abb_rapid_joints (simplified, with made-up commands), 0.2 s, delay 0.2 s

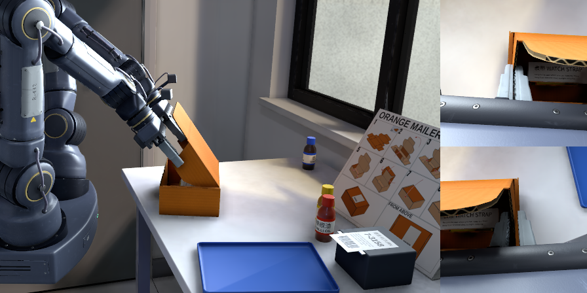R joints -54 11 -6 127 -66 46 90, 391 -50 944, 66 -2 -75, -1 -100 2, 12. L joints -9 -6 14 134 -61 30 59, 399 163 947, 66 -4 -75, -8 -100 -2, 2. Torso joints 399. Base. Camera 389 -1243 1328, 8 96 -28, 100 -7 5
T_ROB_R: MoveAbsJ [-53.6,11.4,-6.4,127.2,-66.3,46.1,90.2], v10, fine, tool0;
T_ROB_R: g_MoveTo 11.6;
T_ROB_L: MoveAbsJ [-8.6,-6.3,14.3,134.2,-60.7,30.5,58.8], v10, fine, tool0;
T_ROB_L: g_MoveTo 1.7;
Set_torso [398.6];
Set_base [0.0,0.0,0.0];

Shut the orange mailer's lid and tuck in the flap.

T_ROB_R: MoveAbsJ [-55.1,7.6,-4.1,126.0,-59.7,51.2,85.3], v150, fine, tool0;
T_ROB_R: g_MoveTo 13.7;
T_ROB_L: MoveAbsJ [-8.7,-5.3,14.1,133.5,-59.2,31.5,57.3], v20, fine, tool0;
T_ROB_L: g_MoveTo 0.0;
Set_base [-0.1,-0.2,0.0];
